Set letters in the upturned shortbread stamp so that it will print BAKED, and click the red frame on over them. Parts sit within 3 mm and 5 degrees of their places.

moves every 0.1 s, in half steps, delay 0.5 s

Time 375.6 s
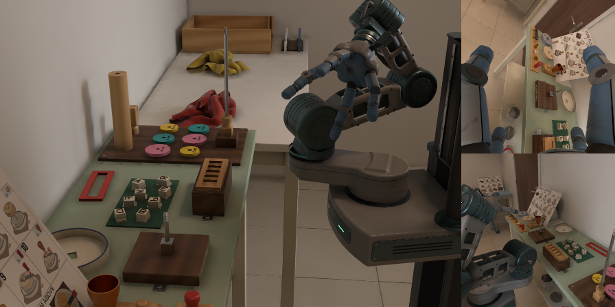C525 R549607545450550429417495556160t500407658i593500658m500593658r407500658e609621618

hold
R500494500
R500482500e500482500
R500466500e500466500
R500452500e498454500
R500452500e496454502
R500454500e498456500
R500462500e502462500
R500466500e504466500
R500474500e506474498
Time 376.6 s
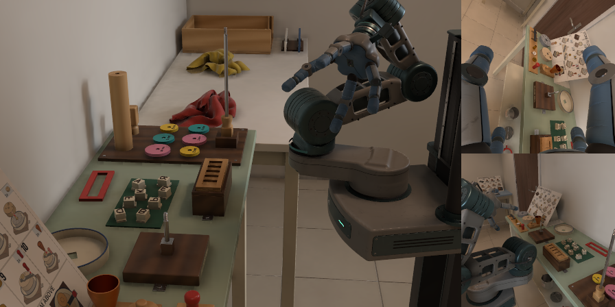C525 R549600545450550429417495556160t500407658i593500658m500593658r407500658e608615618

hold
hold
hold
hold
hold
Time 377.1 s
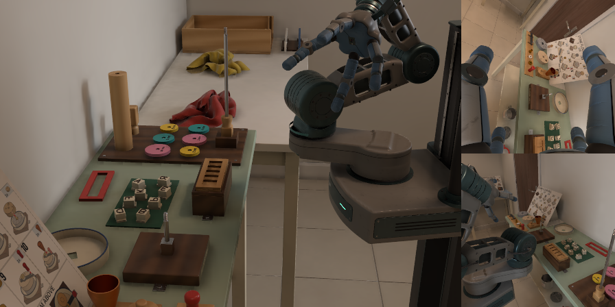C525 R549590545450550429417495555160t500407658i593500658m500593658r407500658e609605618

Ri503500499r497500499
Ri512500494r488500494
Ri519500490r481500490
Ri520500488r480500488
Ri518500488r482500488
Ri513500490r487500490
Ri509500493r491500493
